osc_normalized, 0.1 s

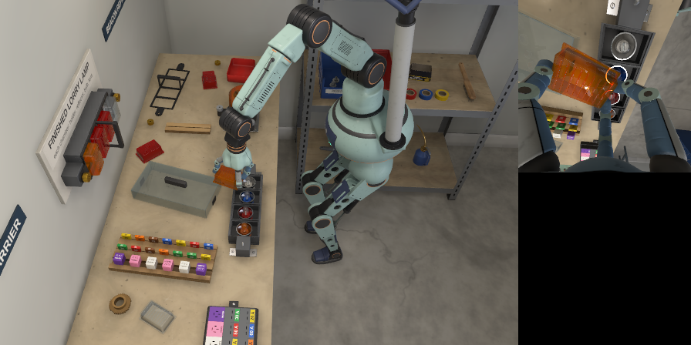R 448 296 127, 1 -1 -100, -85 52 -1, 68, tips 0 -83 144, 17 11 147, -18 12 147. Base. Camera 506 1306 1323, -8 -65 -76, -99 12 0

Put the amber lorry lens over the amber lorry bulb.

[-0.035, 0.131, -0.004, 0.006, 0.000, 0.138, 0.26, 0.000, 0.000, 0.000, 0.000, 0.000, 0.000, 0.000, 0.000, 0.000, 0.000, 0.000, 0.000]
